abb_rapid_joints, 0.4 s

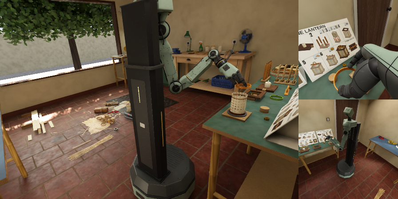R joints 52 7 127 -42 -97 93, 277 -488 176, 33 -57 -75, -87 -49 -1, 40, tips 19 15 149, 19 95 150, 8 53 80, -13 50 71. Torso joints 610. Base. Camera -828 -713 499, 67 64 -37, 67 -74 -8
MoveAbsJ [52.2,7.2,127.2,-42.0,-96.5,92.9], vmax, fine, tool0;
g_MoveTo 39.8;
Set_thumb [19.4,15.2,148.7];
Set_index [19.3,95.1,149.6];
Set_middle [8.0,53.0,80.5];
Set_ring [-13.4,49.7,71.3];
Set_torso [609.8];
Set_base [0.0,0.0,0.0];

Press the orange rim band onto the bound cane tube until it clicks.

MoveAbsJ [63.9,5.2,133.2,-38.2,-96.5,86.6], vmax, fine, tool0;
g_MoveTo 24.2;
Set_thumb [19.7,20.6,147.9];
Set_index [19.8,91.1,150.1];
Set_middle [8.0,52.5,80.8];
Set_ring [-13.4,49.7,71.2];
